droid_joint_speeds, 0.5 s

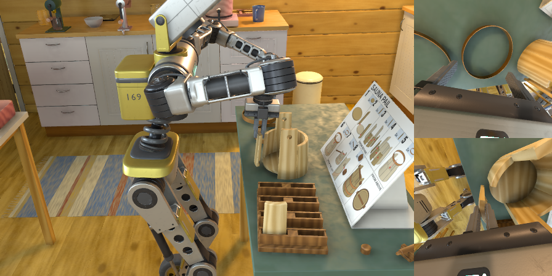R joints 104 10 -109 110 -77 70 3, 318 15 941, -7 0 -100, 100 2 -7, 12. L joints 93 77 -113 105 -72 61 20, 385 315 884, 1 -39 -92, 2 -92 39, 110. Torso joints 422. Base. Camera 230 -1203 1581, -7 88 -47, 100 5 -4

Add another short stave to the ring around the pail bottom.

[-0.12, -0.10, -0.07, -0.17, -0.07, -0.05, -0.05, 1.00, 0.00, 0.00, 0.00, 0.00, 0.00, 0.00, 0.00, 0.00, 0.000, 0.000, 0.000, 0.000]
